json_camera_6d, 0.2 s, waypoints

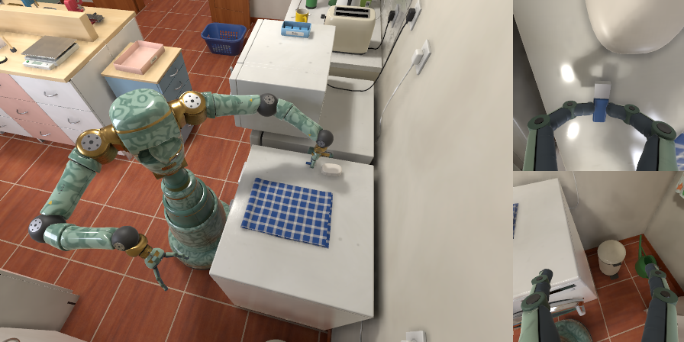R -236 296 753, 71 65 28, -48 74 -47, 83, tips 0 -50 96, 0 49 97. L 238 -32 1122, -11 52 84, -23 81 -53, 9, tips 0 12 84, 0 -8 84. Camera 1784, -3 -56 -83
{"right": {"position": [-0.236, 0.296, 0.753], "rotation": [0.512, -0.201, -0.835, -0.484, 0.735, -0.474], "gripper": 0.083, "thumb": [0.000, -0.050, 0.096], "index": [0.000, 0.049, 0.097]}, "left": {"position": [0.238, -0.032, 1.122], "rotation": [0.965, 0.259, -0.030, -0.235, 0.812, -0.534], "gripper": 0.009, "thumb": [0.000, 0.012, 0.084], "index": [0.000, -0.008, 0.084]}}

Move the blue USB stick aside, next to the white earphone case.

{"right": {"position": [-0.236, 0.296, 0.753], "rotation": [0.512, -0.201, -0.835, -0.484, 0.736, -0.474], "gripper": 0.083, "thumb": [0.000, -0.049, 0.096], "index": [0.000, 0.049, 0.097]}, "left": {"position": [0.240, -0.028, 1.133], "rotation": [0.965, 0.259, -0.030, -0.234, 0.812, -0.534], "gripper": 0.000, "thumb": [0.000, 0.008, 0.082], "index": [0.000, -0.002, 0.081]}}
